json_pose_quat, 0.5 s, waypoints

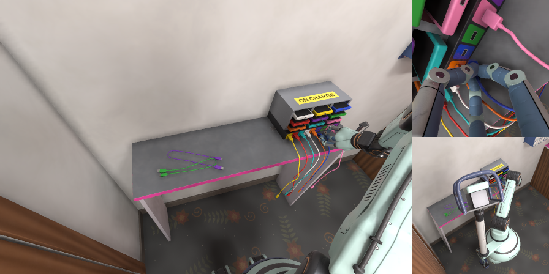R 431 -478 877, 73 -2 -69, -69 -2 -73, 1, tips 0 -9 145, 3 1 144, -12 -3 144. Base. Head -15 50. Camera 47 190 1524, 62 -17 -77, -26 -97 0
{"arm": {"position": [0.431, -0.478, 0.877], "rotation": [0.271, -0.653, 0.645, -0.290], "gripper": 0.001, "thumb": [0.000, -0.009, 0.145], "index": [0.003, 0.001, 0.144], "middle": [-0.012, -0.003, 0.144]}, "base": [0.000, 0.000, 0.000], "head": [-0.263, 0.873]}

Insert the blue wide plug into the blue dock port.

{"arm": {"gripper": 0.003, "thumb": [0.000, -0.005, 0.144], "index": [-0.002, -0.007, 0.139], "middle": [-0.003, -0.013, 0.136]}}
